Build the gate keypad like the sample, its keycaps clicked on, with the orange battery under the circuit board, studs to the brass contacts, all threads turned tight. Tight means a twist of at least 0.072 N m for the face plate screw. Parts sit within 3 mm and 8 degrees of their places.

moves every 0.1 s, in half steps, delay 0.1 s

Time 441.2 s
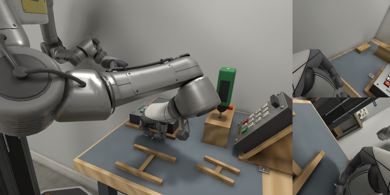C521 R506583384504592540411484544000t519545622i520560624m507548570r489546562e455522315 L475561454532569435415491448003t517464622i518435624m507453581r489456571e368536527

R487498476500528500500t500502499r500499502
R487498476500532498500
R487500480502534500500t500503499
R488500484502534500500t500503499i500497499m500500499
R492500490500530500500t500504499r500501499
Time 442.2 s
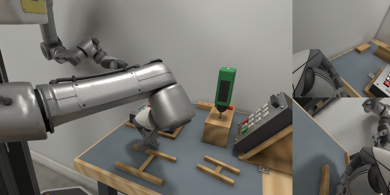C521 R503583377520591535438484577000t519546622i519559624m507548571r489545564e435524304 L475560454533569435415491448003t517464622i518435624m507453581r489456571e368536527

R498498502500498500500r500500501
R499490506498492500500t500500499i500499499m500500502r500500502
R502484510494482501500t499494500i500503500m500500505r500499504
R508488517492468500500t498491500i499506500m500500506r500499506
R511492524490456500500m500500506
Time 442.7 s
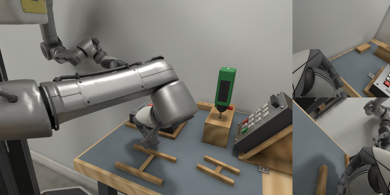C521 R503582378518592535433486573000t519545622i519560624m507547574r489544567e438523305 L475560454533569436415491448003t517464622i518435624m507453581r489456571e368536527

R512496528487450499500t499495500m500500502
R510500528487452499500m500500502
R507500523491462498500
R503498516494474499500
R499498506496488499500
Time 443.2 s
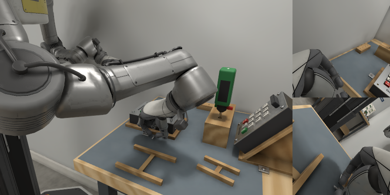C521 R506582384506595531409492541003t517537622i518565624m507547580r489543571e457520314 L475561454532569436415491448003t517464622i518435624m507453581r489456571e368536527

R498498502498496498500
hold
hold
R498504502
R498508502
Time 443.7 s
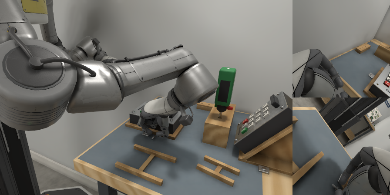C521 R506582385505595530407493536004t517537622i518565624m507547580r489543571e459520316 L475560454533569435415491448003t517464622i518435624m507453581r489456571e368536527

R497512503
R496512501
hold
R498500498500500500500
R498500500
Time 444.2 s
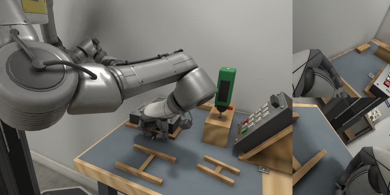C521 R506584385504595530407493536003t517537622i519565623m507547580r489543571e459520317 L475560454533569435415491448003t517464622i518435624m507453581r489456571e368536527

hold
Rt500501500i500499500
Rt501504500i501496500
R498500502
Rt501504500i501495500
Rt501504500i500496500
Rt499500500i499500500
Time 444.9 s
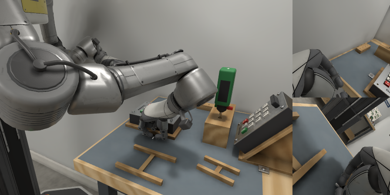C521 R506584385504595530407493536000t518540622i519562624m507547580r489543571e459520317 L475560454533569435415491448003t517464622i518435624m507453581r489456571e368536527

R500500500t500503499i500497498m500500498r500500499
Rt500504498i501496497m500500496r500500497
Ri501495498
Rt500503499i500497499m500500496r500500497
Ri500499500m500500497r500500497
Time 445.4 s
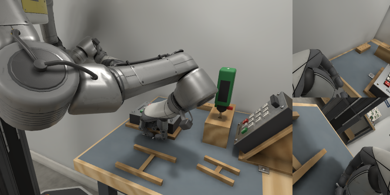C521 R506584385504595530407493536000t518541622i519560622m507547577r489543569e459520317 L475561454533569435415491448003t517464622i518435624m507453581r489456571e368536527

Rm500500497r500500497
Rt500502499r500501498
R498498498
R500496498
R499494494500504500500
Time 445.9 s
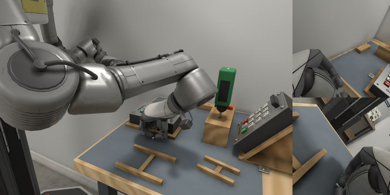C521 R506584385504595530407493536000t518541622i519560623m507547574r489544565e459520317 L475561454533569435415491448003t517464622i518435624m507453581r489456571e368536527

R496494491500508500500
R491496486500518500500
R490496482500530500500
R487496478500542500500t500501500
R487498478502548500500e433516468
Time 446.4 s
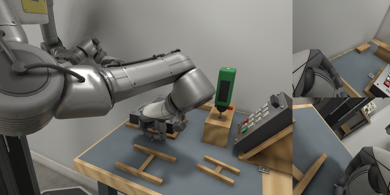C521 R505583382508596528413493548000t518542621i519560623m507547573r489544565e454521313 L475561454532569435415491448003t517464622i518435624m507453581r489456571e368536527

R485500481502546500500t500501500i500499500
R488502484500542498500t500502500i500498500
R492502492500528498500t500501501i500499501m499500507r500499506
R495504497502514500500t500502501i500497501
Rt500499500i500500501
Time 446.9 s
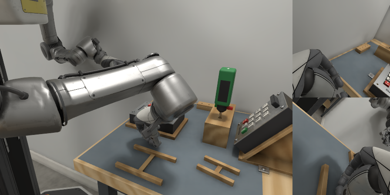C521 R503584377518596523437493577000t519543622i519558623m507547574r489544566e439524306 L475560454533569435415491448003t517464622i518435624m507453581r489456571e368536527

R498500500t500503499i500496498m500501500r500501500
Rt501505498i501495497m500500496r500500497
hold
Rt500502499i500498499m500500497r500500497
R498496500t500502500m500500498
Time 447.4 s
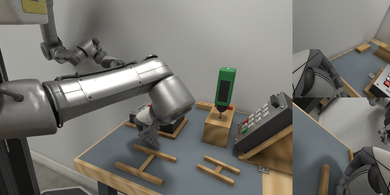C521 R503584377519595524439492579000t519545622i520557623m507547577r489544569e438524305 L475561454532569435415491448003t517464622i518435624m507453581r489456571e368536527

R498490500t500499500i500501500m500500501r500501500
R498484502498498500500t499494500i499506500m500500502r500500503
R501484506495494503500t499492500i499508500m500499504r500499504
R504486509492488508500m500500502
R505490515483478514500m500500502
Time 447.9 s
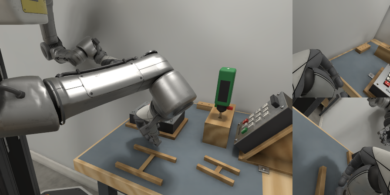C521 R503582377516596522437493577000t518538622i519563623m507547578r489543570e442523306 L475560454533569436415491448003t517464622i518435624m507453581r489456571e368536527

R508494519475468518500m500501502
R511498522473466516500
R509500521474470514500m500500501
R503500512481482508500
R499498504491492504500
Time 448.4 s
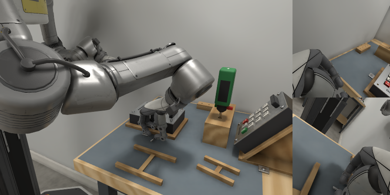C521 R505581382500600503419498559004t517536622i519566623m507547580r489543571e461519317 L475561454532569436415491448003t517464622i518435624m507453581r489456571e368536527

hold
hold
hold
hold
R500504502500502500500
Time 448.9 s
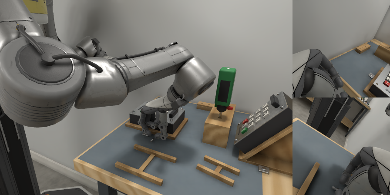C521 R505581381499600501418498557004t517536622i519566623m507547580r489543571e462519318 L475560454533569435415491448003t517464622i518435624m507453581r489456571e368536527

R500510502
R498512502500502500500
R498512502
R498508502r500501501
hold
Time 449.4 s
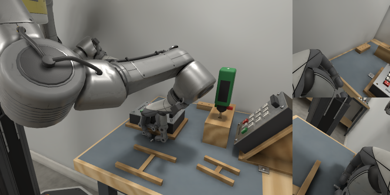C521 R505584382498600501419498558004t517536622i519566623m507547580r489543571e462520318 L475560454533569436415491448003t517464622i518435624m507453581r489456571e368536527

hold
Rr501501501
Rt500501500i500499500
Rt501504500i501496500r501500500
Rr499500500
Rt500504500i500496500
Rt501504500i500496500
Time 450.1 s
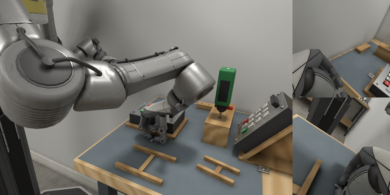C521 R505584381499600502419498558000t518539622i519563623m507547580r489543571e461520318 L475560454533569436415491448003t517464622i518435624m507453581r489456571e368536527

Rt501504500i500496500r501500500
R498500502t500501500i500501500
Rt500502499i500498498m500500499
Rt500504498i501495497m500500497r500500497
Rt500504498
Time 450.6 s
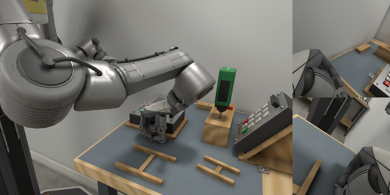C521 R505584381499600502419498558000t518542622i519561624m507547580r489543571e461520318 L475560454533569436415491448003t517464622i518435624m507453581r489456571e368536527

Rm500500496r500500497
Ri500497499m500500497r500500497
Rm500500497r500500497
Rm500500497r500500497
R500496502m500500497r500501497
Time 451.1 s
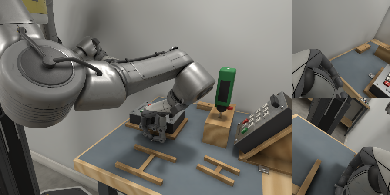C521 R505584382499600501419498558000t518542622i519560623m507547575r489543566e461520318 L475560454533569435415491448003t517464622i518435624m507453581r489456571e368536527

R500490500
R500484498m500500497r500501498
R498482498
R496488499t500503499i500498499m500501499r500501499
Ri500499500m500501501r500501501
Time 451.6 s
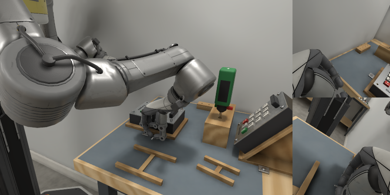C521 R505582382499600501419498558000t518542622i519560623m507547571r489545563e462519318 L475561454533569435415491448003t517464622i518435624m507453581r489456571e368536527

Rm500500502
Rr500500502
R498496500i500498499m500500502 L498500500
R498492498 L498504500
R498488498 L498510498
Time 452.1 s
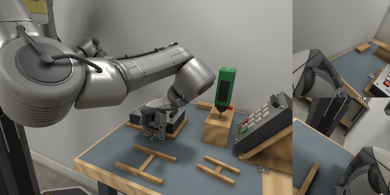C521 R505581381498600501419498558000t518542622i519561624m507547573r489545565e462519317 L475561454532569435415491448003t517464622i518435624m507453581r489456571e368536527

R497482497503502497500 L498520498
R497476495505506495500 L498530498
R492472493508508492500 L498536498
R491468498514512489500 L495544497
R487466505517514486500 L495550497e493506485
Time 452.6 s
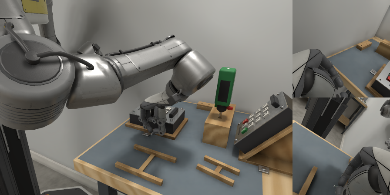C521 R505575381503600506422499562000t518542622i519561624m507548573r489545565e457518311 L475568454532569435415491448003t517464622i518435624m507453581r489456571e365537524

R484462512517514486500 L497554497e495506485
R484462520517516484500i501497499 L497558497
R483464526518518482500t500503499 L498558498
R479470533520518481500t500504499i501496499m500500499r500500499 L497556497
R478474540520518479500t500504499i500496498m500500498 L497554497
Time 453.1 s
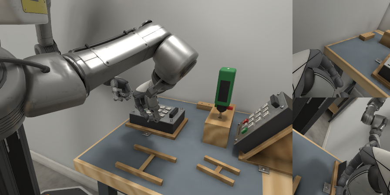C521 R502567385518597519431499572000t518542622i519560624m507548573r489545565e447519305 L475582453532569435415491448003t517464622i518435624m507453581r489456571e363539519

R480478547518518478500t500505499m500500497r500500498e439536510 L497550497e497510476
R481484551517518476500t500505498i500495498 L498548498
R483488555517520474500t500505498 L498542500
R483492555517520474500t500505498i501495498r500501499 L498534500
R487496554517518474500 L498522498
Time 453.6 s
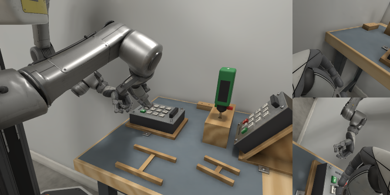C521 R498561399544585529446500584000t518542622i519560624m507548570r489545563e427531310 L475597452532569435415491448003t517464622i518435624m507453581r489456571e361542510

R489502554515518474500 L498512500
R494506555512520473500e423548566 L498506500
R496506554512520473500e418546575
R498508554510518473500e425540576
R498510554508516474500e429532577
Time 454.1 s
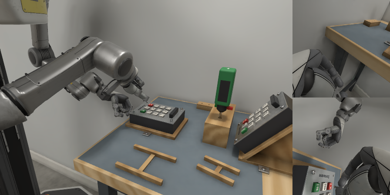C521 R498561412565570529460499592000t518542622i519560624m507548570r489546562e411540322 L475600451533569435415491448003t517464622i518435624m507453581r489456571e361542508

R501512551508516474500e433526578
R500514547507516476500
R499516541505516478500
R500518535503514479500e456506551
R499520525502510483500e475502526
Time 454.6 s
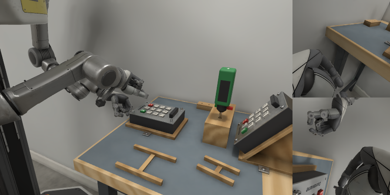C521 R499563424583552522474499597000t518542622i519560624m507548570r489546562e395547342 L475600452533569435415491448003t517464622i518435624m507453581r489456571e361542509

R499522515502506489500e487500513
R500518508e497500503
R499514504t500504498i500497498e505500493
R498508500t500503499i500497499m500500501r500499502
Rm500500502
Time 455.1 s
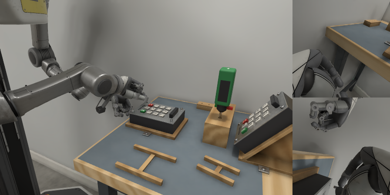C521 R500568428588544518479500598000t518542622i519560624m507548570r489546562e392547345 L475600452533569435415491448003t517464622i518435624m507453581r489456571e361542509

Rm500500503r500499502
hold
hold
R498500500
R496502501
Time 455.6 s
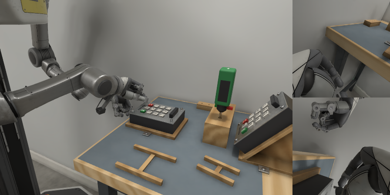C521 R500568428588544519479500598000t518542623i519560624m507548573r489545564e392547345 L475600452533569435415491448003t517464622i518435624m507453581r489456571e361542509

R496502501
R498502498
hold
hold
hold
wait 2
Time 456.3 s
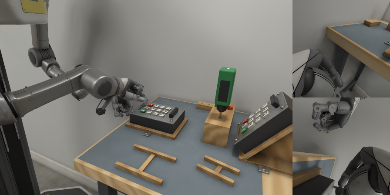C521 R500569428588544519479500598000t518542623i519560624m507548573r489545564e392547345 L475600452533569435415491448003t517464622i518435624m507453581r489456571e361542509

hold
R498500498
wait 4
R498502498
hold
R498502500
R498502500
hold
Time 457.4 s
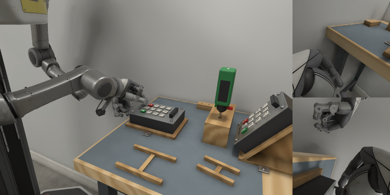C521 R500570428588544519479500598000t518542623i519560624m507548573r489545564e392547345 L475600452533569435415491448003t517464622i518435624m507453581r489456571e361542509

hold
R498498498500502502500
R498498498499504506500e501502506
R498498498498506511500
R500498500497508513500e503504516
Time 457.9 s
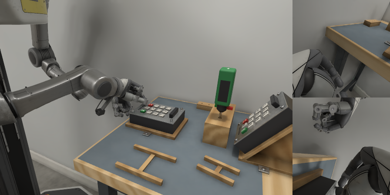C521 R500570428587546517480500598000t518542623i519560624m507548573r489545564e392547346 L475600452533569435415491448003t517464622i518435624m507453581r489456571e361542509

R500498500497508513500
R498498500499508513500e507502513
R498498500499506513500
R500498500498506511500e511502504
hold
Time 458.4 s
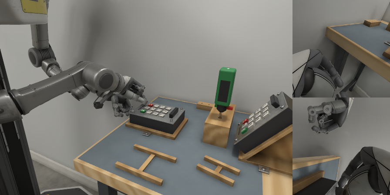C521 R499571428582557511487500599000t518542623i519560624m507548573r489545564e393548349 L475600452533569435415491448003t517464622i518435624m507453581r489456571e361542509

hold
hold
R498500500
R500502500e510500488
hold
hold
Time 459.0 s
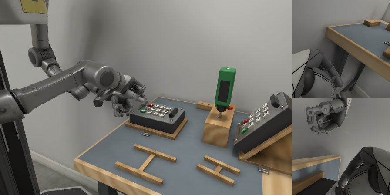C521 R499571428580559509489500599000t518541623i519559624m507548573r489545564e395548348 L475600452533569435415491448003t517464622i518435624m507453581r489456571e361542509

Rt500505498r500500501
Rt500505498
Rt500506497m499500499r500500499
Rt501506497i501496498m499500498
Rt501506497r500501498
R498496498t500506498m500500498
R498492498t500506498r500501499e510498488
Rt500505498i500497498r500500499
Rt500505498i500498499r500499500
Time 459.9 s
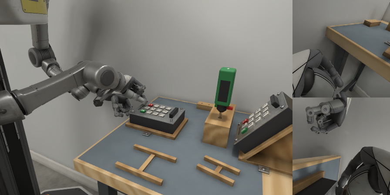C521 R500571428580559509489500599000t518542622i519560624m507548570r489546563e396548347 L475600452533569435415491448003t517464622i518435624m507453581r489456571e361542509

Rt500504498m500500502r500499501
Rt500503499r500499502
Ri500499500
Rt500501500m500500499r500500499
Rt500499500i500501500
hold
Rt500498500i500502500
Rt499496500i499503500m500500502r500500502
Rt499494500i499505500r500499505
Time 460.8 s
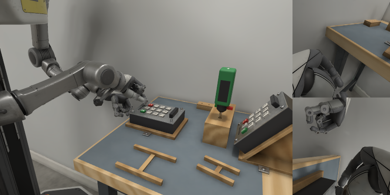C521 R500570428580559509489500599000t518541622i519561624m507547571r489545562e397548346 L475600452533569435415491448003t517464622i518435624m507453581r489456571e361542509

Rm500498505r500499506
Rm500498505r500499506
hold
R498496500m500500502 L498496500
R498488500m500500502r500500501 L498492500
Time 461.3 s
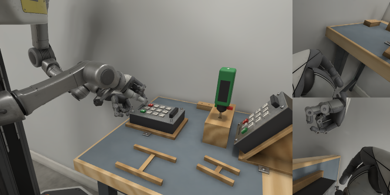C521 R500570428580559509489500599004t517536622i518566624m507545577r489544570e397548346 L475600452533569435415491448003t517464622i518435624m507453581r489456571e361542509

R498476498500500502500 L498484500
R502462498499502515500m500501502 L500472500
R507450496497506525500e558504503 L500462502e506492529
R514442491497508531500e583502496 L500452502e508490535
R521438483497510533500m500501501e594498500 L498444502e507490533
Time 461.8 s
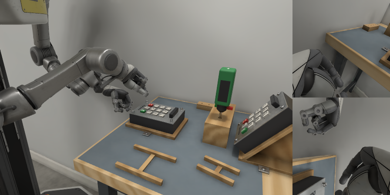C521 R500562427573568506491500600004t517536622i518566624m507546579r489544571e403548347 L475593452533569436415492448003t517464622i518435624m507453581r489456571e362541512

R529434475497510533500m500501501e598494509 L498440502e507488533
R535432472499508533500e602490514 L498436502e511488532
R539434471500508535500 L499434504e513488532
R541438471500508535500 L499432504e515490530
R544444468499508533500 L498436502e514492526
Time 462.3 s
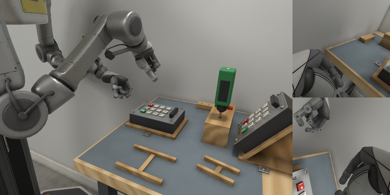C521 R508545421549587501499500600005t517536622i518566624m507547580r489544571e428546348 L475576453533569436415492448003t517464622i518435624m507453581r489456571e364538521

R544452468499510533500 L498442502e515494521
R543460470502510534500 L500448500e516494517
R537466473502508534500e578462493 L500456500
R530474479501508533500e572458476 L498470500
R523482483503508530500e559462472 L498480500
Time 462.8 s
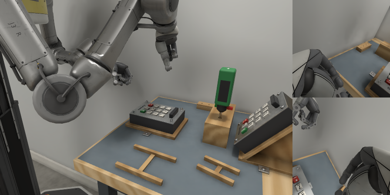C521 R518535413520598498507500600005t517536622i518566624m507547580r489544571e452538350 L475562454533569435415491448003t517464622i518435624m507453581r489456571e368536526

R512490489502506518500e533478482
hold
hold
hold
hold
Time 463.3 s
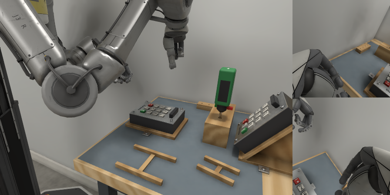C521 R520534411509600499510500599005t517536622i518566624m507547580r489544571e460533346 L475561454533569435415491448003t517464622i518435624m507453581r489456571e368536527

Re514482462
Re527460426
Re530448415
Re531442417 L498498498
R496496499e532436423
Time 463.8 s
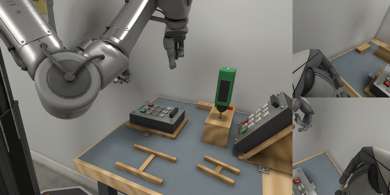C521 R521534411509600498510501599005t517535622i518566624m507547580r489544571e464526334 L475561454533569435415491448003t517464622i518435624m507453581r489456571e368536527

Re531430430
Re531426436 L498498500
Re523444456
hold
hold
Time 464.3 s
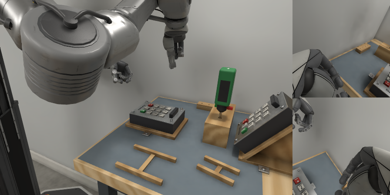C521 R521534411509600498511501599005t517535622i518566624m507547580r489544571e472509317 L475561454533569435415491448003t517464622i518435624m507453581r489456571e368536527

hold
hold
Rt499498502i500504503m499500503r500500501
Rt497488509i498517510m499502518r500498511
Rt494471513i500532512m498522543r499505535
Rt493461509i505538508m498546549r499540557
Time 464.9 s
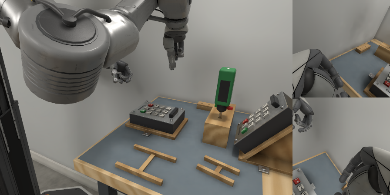C521 R521534411509600499510500599026t514524631i517583634m506549600r489541584e472509316 L475561454533569435415491448003t517464622i518435624m507453581r489456571e368536527

Rt494466502i506528501m498556536r499568548
Ri507515498m501542514r500563524
Rm502525502r502530503
Rm502512499r501512498
Rt500501500i500499500m501499499r500502499
